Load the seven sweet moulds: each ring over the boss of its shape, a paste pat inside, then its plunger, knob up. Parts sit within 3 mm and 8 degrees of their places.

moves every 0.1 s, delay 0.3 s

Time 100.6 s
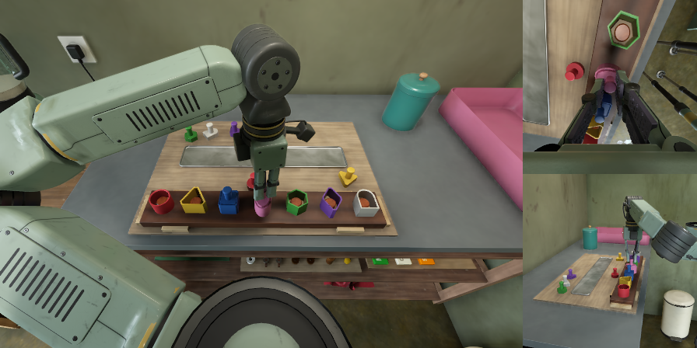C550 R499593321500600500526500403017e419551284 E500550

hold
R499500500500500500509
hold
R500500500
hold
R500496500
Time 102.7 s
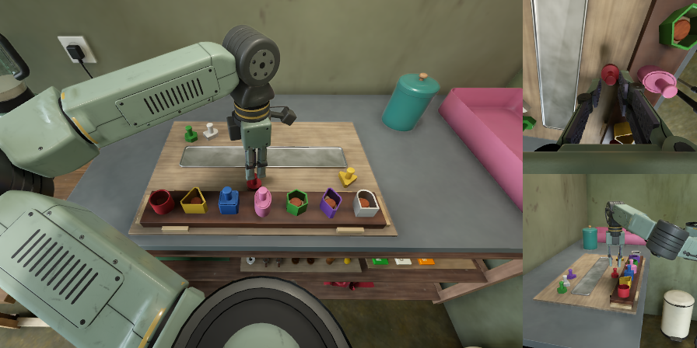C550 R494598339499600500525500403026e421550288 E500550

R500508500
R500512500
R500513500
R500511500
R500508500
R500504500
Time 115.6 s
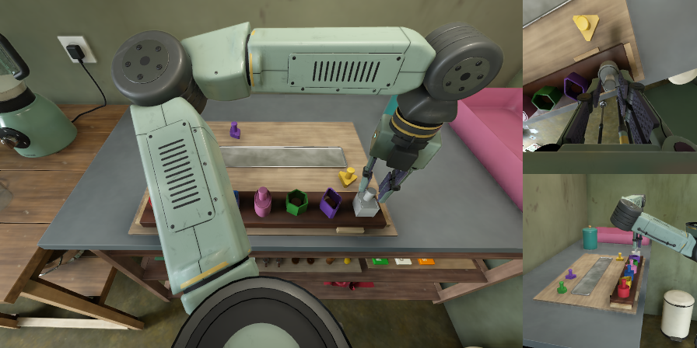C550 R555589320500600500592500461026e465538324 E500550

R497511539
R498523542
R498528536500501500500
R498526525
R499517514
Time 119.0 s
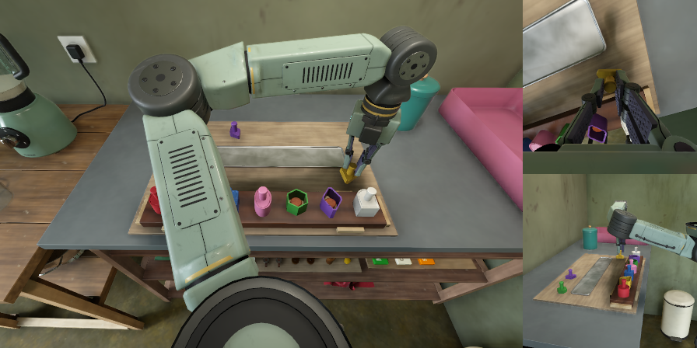C550 R554596344500600500592500461017e466544327 E500550

R459471490500509500500
R449483488500511500500e458509480
R444493486500512500500
R443500486499512501500e453511469
R443501486499512501500e454502459
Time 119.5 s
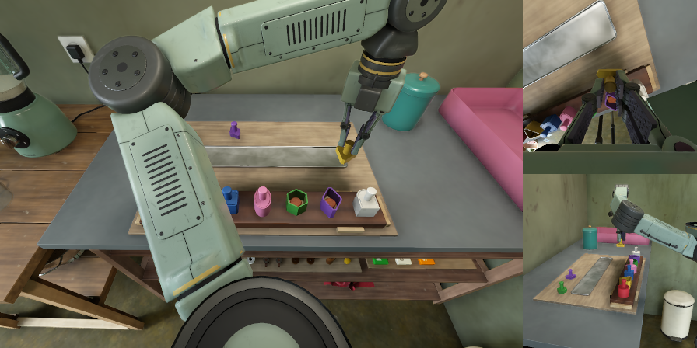C550 R543578341500600500589500454017e457540320 E500550

R442501486499512501500e455497451
R442500486500512501500e458503451
R443501486500512501500e463501447
R443501486499513500500e468497441
R443500486499513500500e473497438
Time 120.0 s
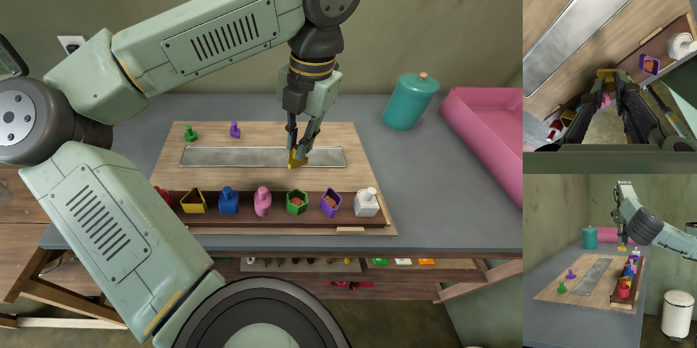C550 R513576334500600500577500436017e433543302 E500550

R443500486500512500500e478502441
R444503486500512501500e484501441
R446506486499511501500e489498441
R454515488499510501500e492504452
R465524492500508501500e495505462
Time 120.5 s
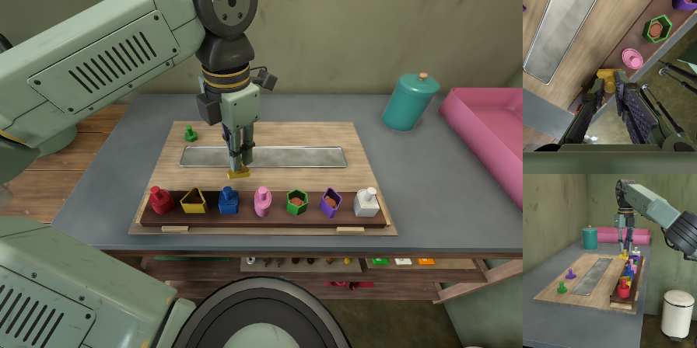C550 R481577326501600501559500419017e415545266 E500550

R478526496500505501500e497505475
R490521498e498504487
R498512499
R499505500500500500500
R500500500
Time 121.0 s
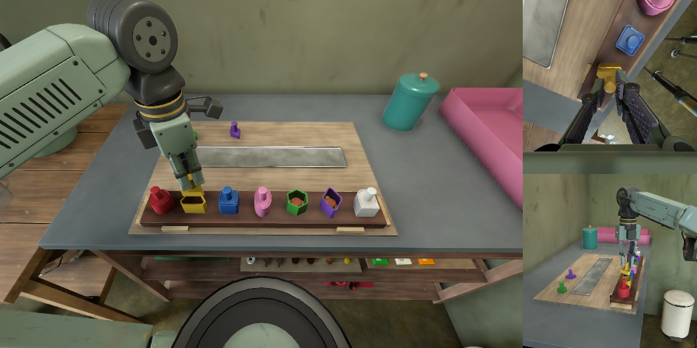C550 R462586321500600500547500412017e413547248 E500550

hold
hold
R500504500
R500508499
R500510499500499500500
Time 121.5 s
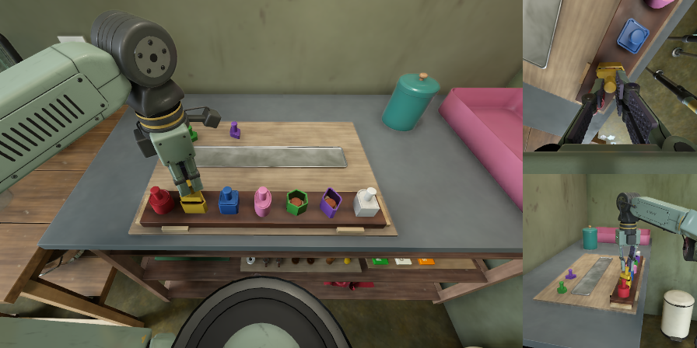C550 R462588321500600500547500412017e412547248 E500550

R500510500
R499508501
R500505500
R500502500
hold
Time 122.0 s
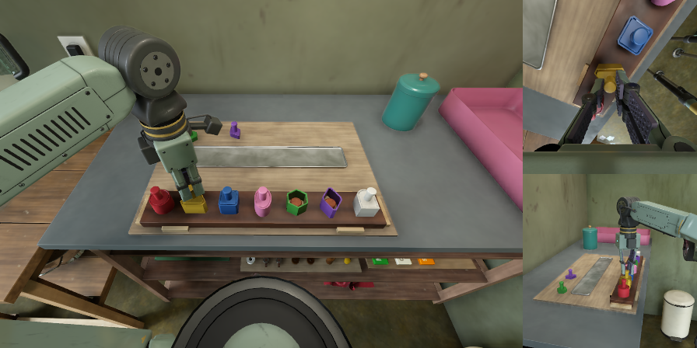C550 R462593321500600500548500412017e412550248 E500550

hold
hold
R500500500500500500509
hold
hold
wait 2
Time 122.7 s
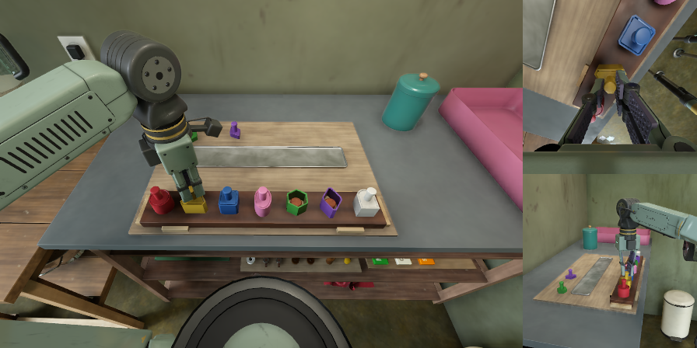C550 R462593321500600500548500412018e412550248 E500550

hold
R500496500
R500488500
R499482503
R498480508
R495486519
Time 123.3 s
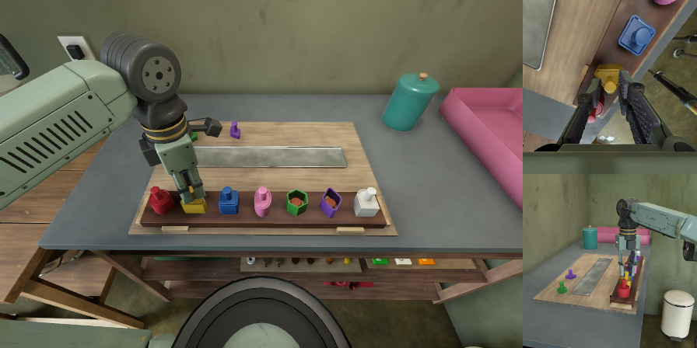C550 R462593321500600500548500412026e412550248 E500550

R492497531
R489505542
R488508546
R487509549
R487509550
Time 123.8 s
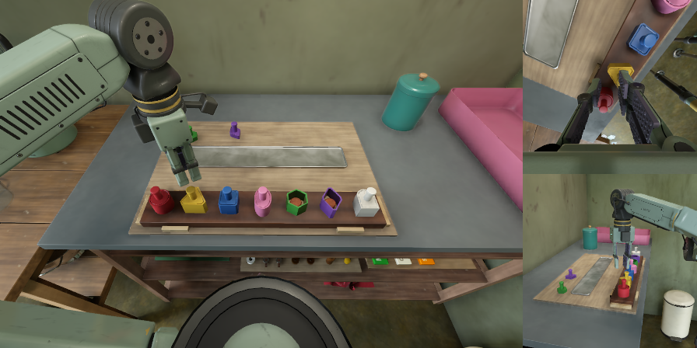C550 R459586330500600500548500412026e413546257 E500550

R487509550501499501500
R487509551
R487509550
R486509550
R487510549
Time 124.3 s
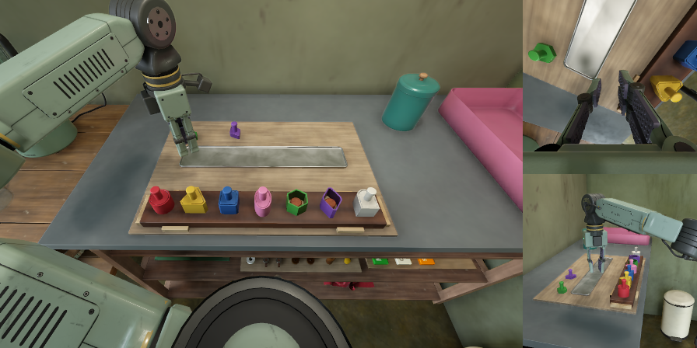C550 R453590353500600499548499412026e416548274 E500550

R488510545
R490510537
R493510525
R496508514
hold
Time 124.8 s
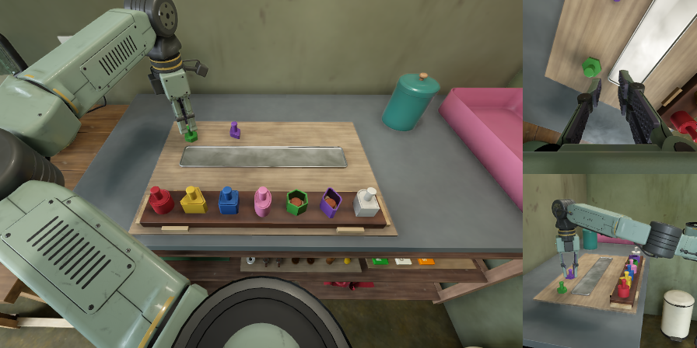C550 R446595380500600499549499413026e425551296 E500550

R499501502501499500500
R500500500
hold
hold
R500505500
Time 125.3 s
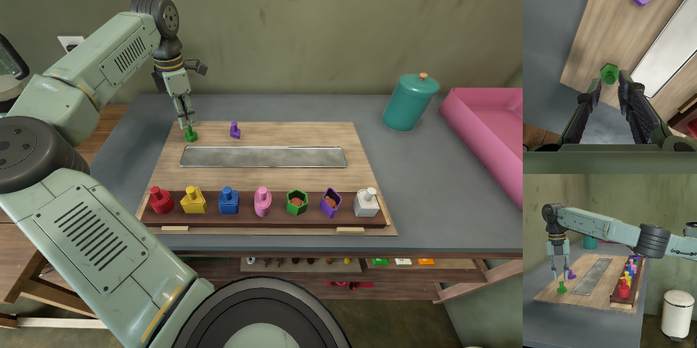C550 R445597386500600500549500413026e426553298 E500550

R500510500
R500514500
R500513500
R500510500
R500506500
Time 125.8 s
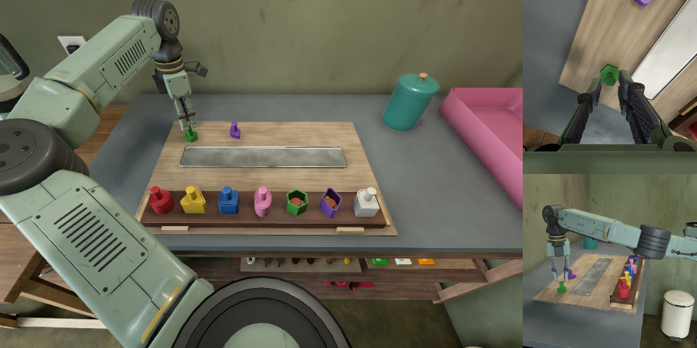C550 R445600385500600500549500413026e426554298 E500550

hold
hold
R500500500500500500489
hold
hold
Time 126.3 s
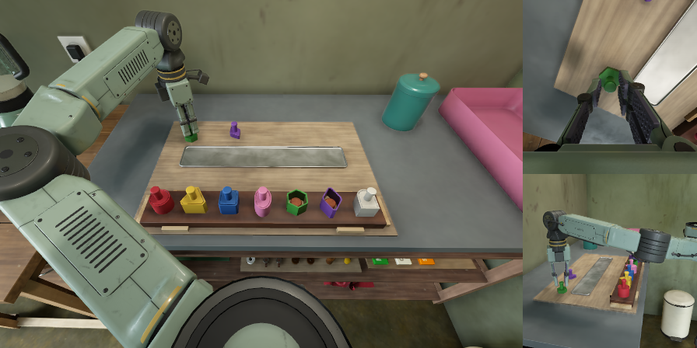C550 R445604385500600500549500413026e425556298 E500550

hold
R500499500500500500496
R501494499
R504487497500501500500
R511485490
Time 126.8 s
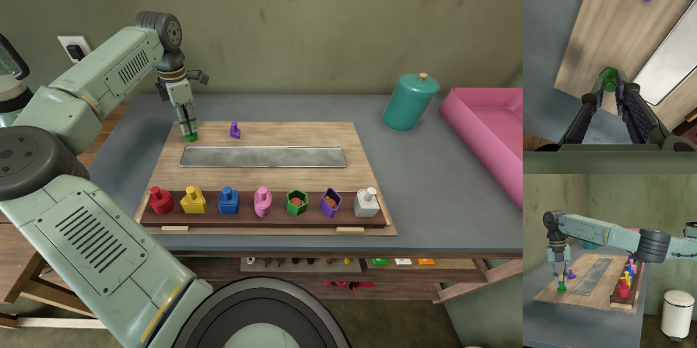C550 R445604385500600500549500413017e425556298 E500550

R519486483500502500500
R529488474500502500500
R536490468499503500500
R539491465499503500500
R540492465499503499500
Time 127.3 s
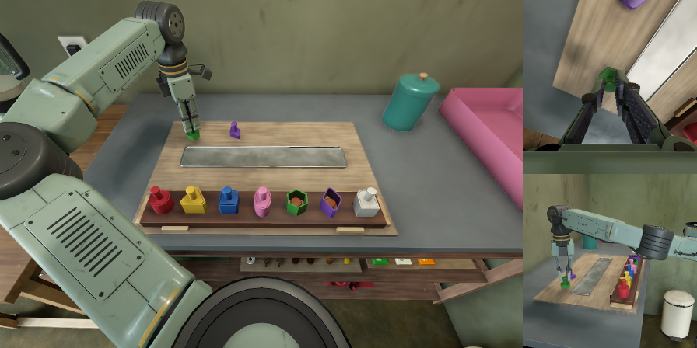C550 R451598380499600501547501412017e424552294 E500550

R541492464499503499500
R541491464499504499500
R540491464499503499500
R540492465499503499500
R541492465499503499500
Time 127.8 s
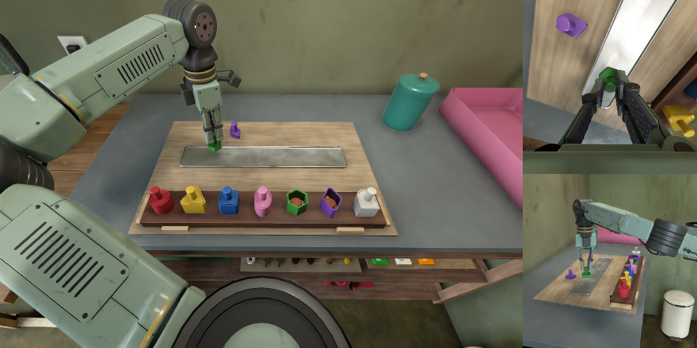C550 R471594362499600501542501409017e422547287 E500550

R542491464499504500500
R541491464500504500500
R540492465500503499500
R541492464499503499500
R541492464499503499500e511499518
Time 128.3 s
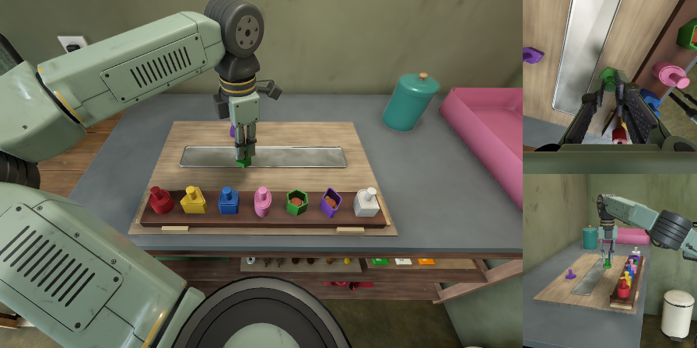C550 R492589344499600500537501407017e424541286 E500550

R539494466499503499500e512501521
R534499471499503499500e513497518
R526504478e512496514
R516508486e506505513
R508507494500501499500e502509510
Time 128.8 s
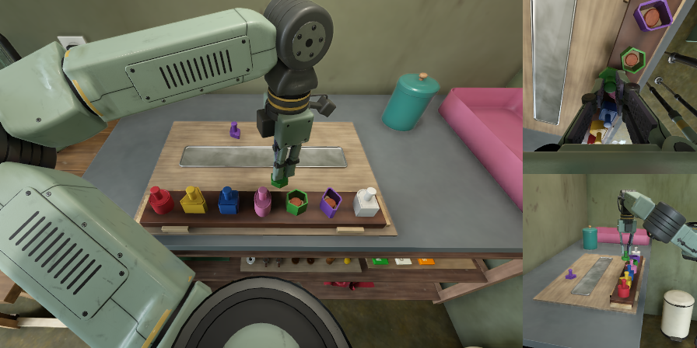C550 R510586327499600501532501405017e428539292 E500550

R503503498
hold
hold
R500504500500499500500
R500508500
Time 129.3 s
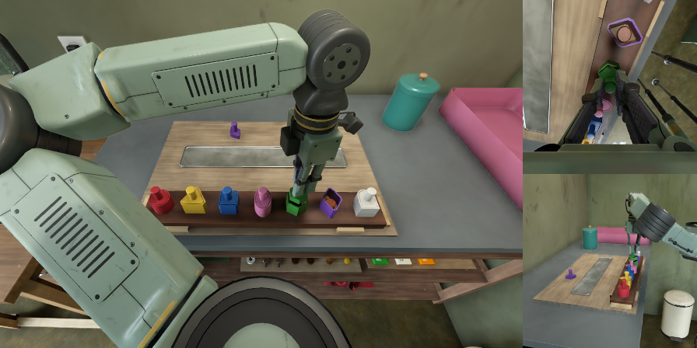C550 R518588320500600500530500405017e431540297 E500550

R500511500
R500510500
R500508500
R500505500
hold
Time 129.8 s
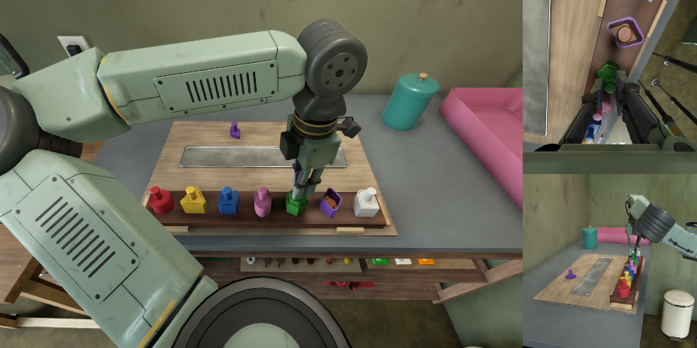C550 R518592320500600500531500405017e431541297 E500550

hold
hold
R500500500500500500510
hold
hold
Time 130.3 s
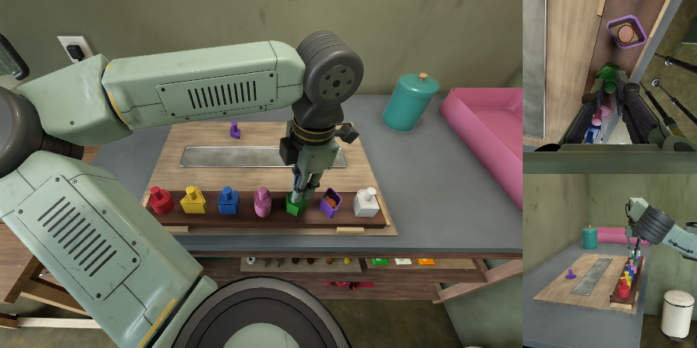C550 R518594320500600500531500405017e431541298 E500550

hold
R500496500
R500488500
R498482503
R495480508
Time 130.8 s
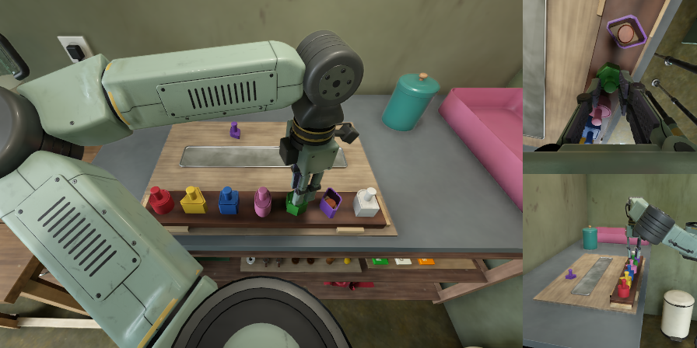C550 R518593320500600500531500405027e431541298 E500550

R490486518500499500500
R483496529
R478504538499499500500
R475507543500499500500
R474508546500498501500
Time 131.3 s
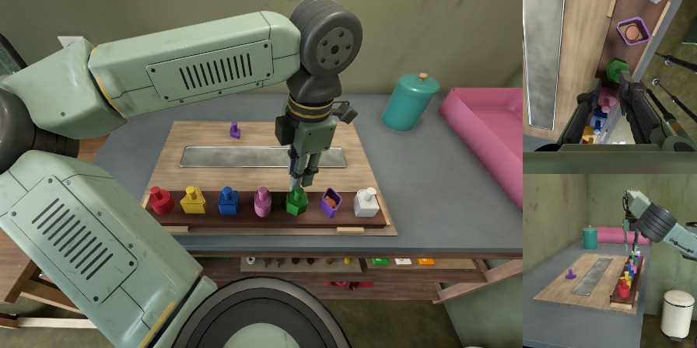C550 R514586327500600500531500405027e430541297 E500550

R473508546
R474507546501499501500
R473508547501499500500
R473508547501499500500
R473508547501498500500
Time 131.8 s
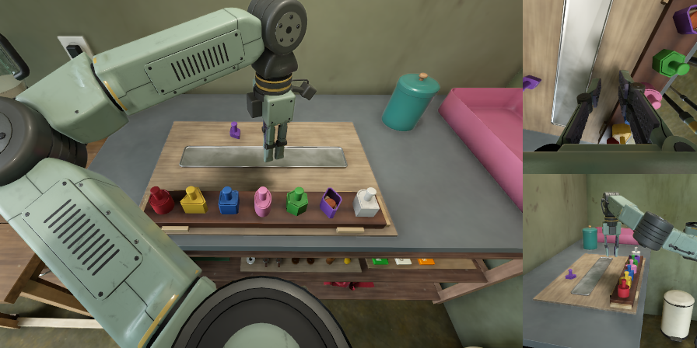C550 R501589350500600499534499406027e429547299 E500550

R473507548
R473507547501499501500
R475507545501499501500
R476508543
R480509535
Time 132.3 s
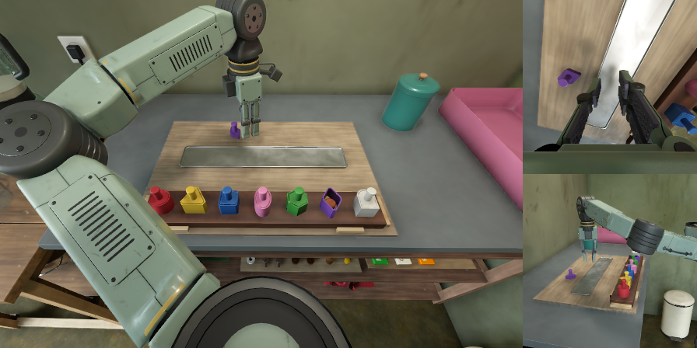C550 R487593374500600499536499407027e432551305 E500550

R487510524502499500500
R493507514
R497504506
hold
hold
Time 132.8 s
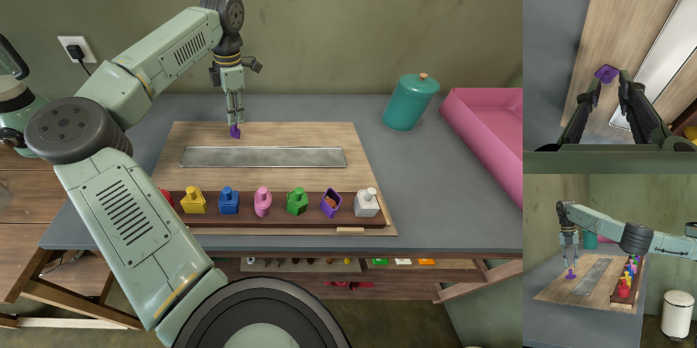C550 R478598390500600500537500407027e437554311 E500550

hold
R501505500
R501510500
R501513500
R500512500
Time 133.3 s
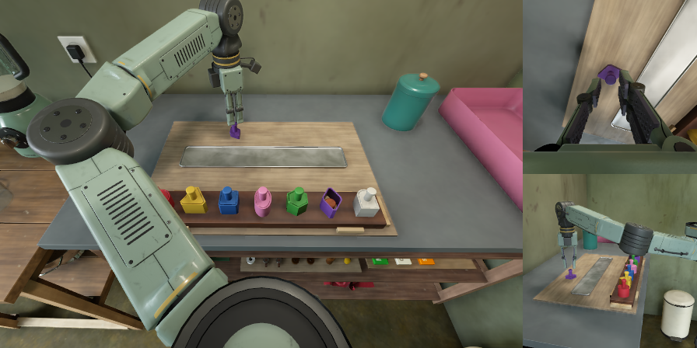C550 R478598390500600500537500407027e437554311 E500550

R500509500
R500506500
hold
R500501500
R500500500500500500488
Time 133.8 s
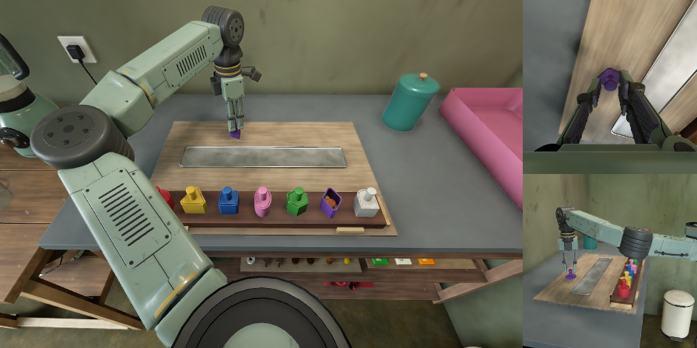C550 R478604390500600500537500407027e436557311 E500550

hold
hold
hold
R500499500
R501494499
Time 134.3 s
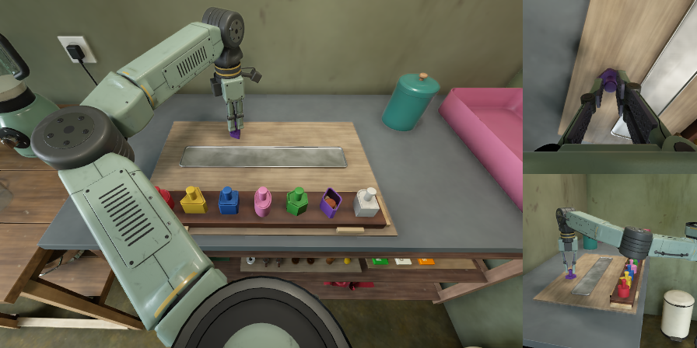C550 R478604390500600500537500407017e436557311 E500550

R503487496500501500497
R510484488500503500500
R518485479500505500500
R526488469499507500500
R532490462499508500500
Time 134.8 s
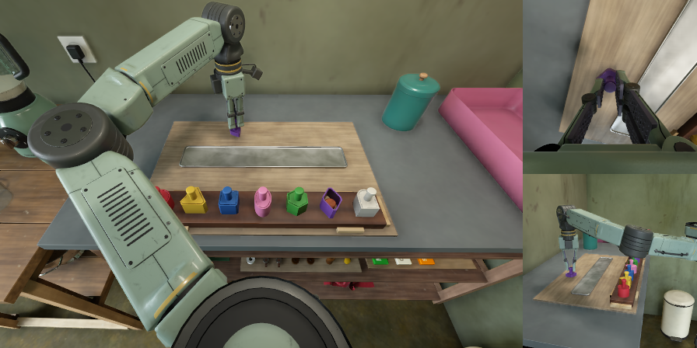C550 R480600388500600501536500407017e436555310 E500550

R536490457500509500500
R537490456500509500500
R537491456499510500500
R536491457499510500500
R536491457499509499500
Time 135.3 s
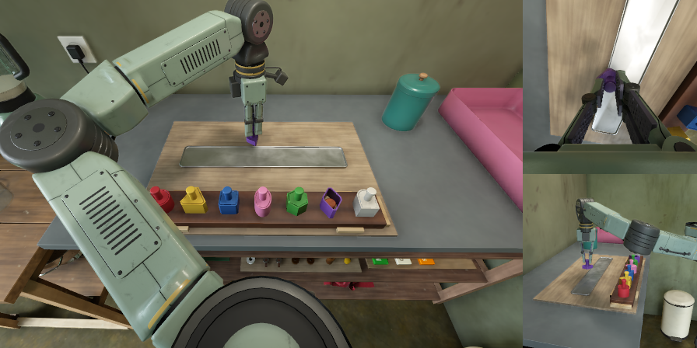C550 R496594368499600501522501402017e433551306 E500550

R537490457499509499500
R538490457499510499500
R537490457499510500500
R537491456499510500500
R537491457499509499500
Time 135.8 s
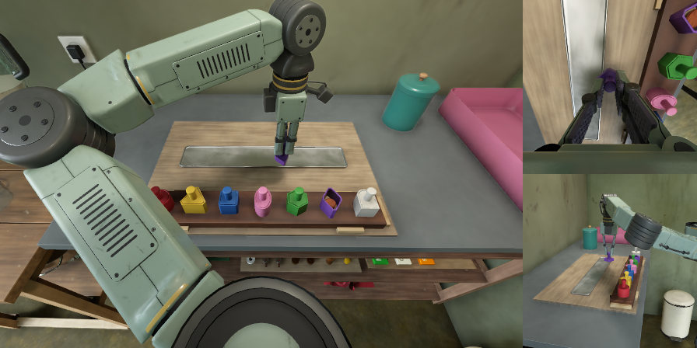C550 R515589346500600501505501400017e435546306 E500550

R536494459499509499500
R531498464499508499500
R523504473499506500500
R514508483499504500500
R507507492
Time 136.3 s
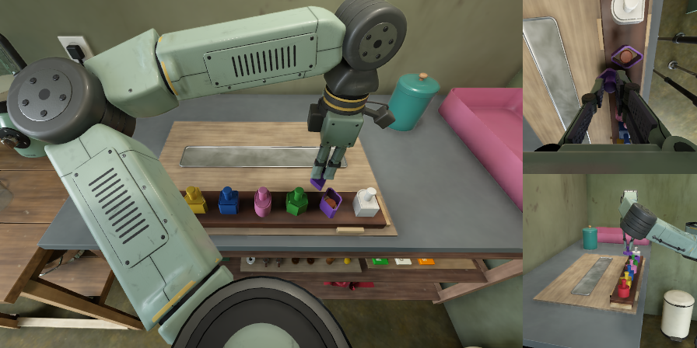C550 R533586325500600501488501401017e445540312 E500550

R503502498
hold
hold
R501504500
R501509499500501500500
R501511499
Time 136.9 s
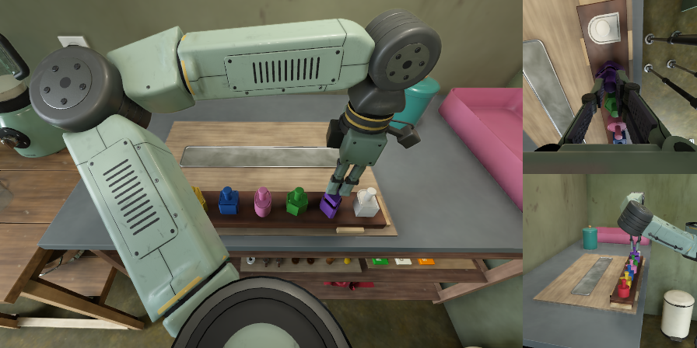C550 R537588320500600500485500401017e447539314 E500550

R500511500
R500508500
R500505500
hold
hold
